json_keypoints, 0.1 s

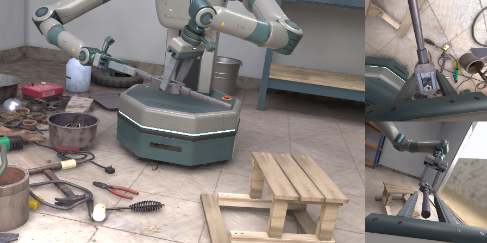R 544 -67 457, 47 88 -4, 86 -44 27, 51. L 615 66 451, -17 -32 -93, 88 -47 0, 58. Camera 2008 355 780, -94 -16 -30, -20 97 11
{"right": {"points": [488.1, -172.9, 462.2, 513.8, -51.3, 447.9, 574.5, -82.5, 467.0]}, "left": {"points": [634.6, 104.7, 563.3, 649.2, 48.3, 451.4, 580.4, 84.7, 451.2]}}

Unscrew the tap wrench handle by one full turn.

{"right": {"points": [487.8, -173.1, 461.9, 523.9, -57.5, 430.4, 564.9, -77.2, 484.7]}, "left": {"points": [635.0, 106.0, 566.9, 644.7, 51.1, 455.4, 584.9, 82.7, 455.1]}}
